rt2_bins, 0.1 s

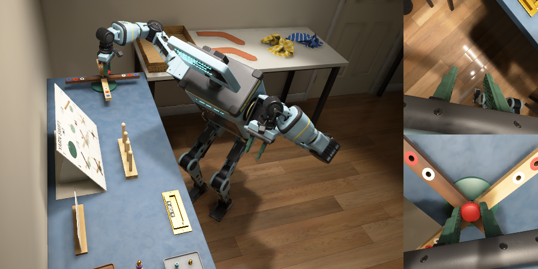R 306 -608 104, 0 0 -100, 89 45 0, 31. L 385 349 193, 34 0 -94, 0 -100 0, 44. Base. Camera 1388 703 1147, -65 -39 -65, -60 79 12

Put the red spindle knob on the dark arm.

0 128 127 128 128 128 128 207 128 128 128 128 128 128 153 128 128 128
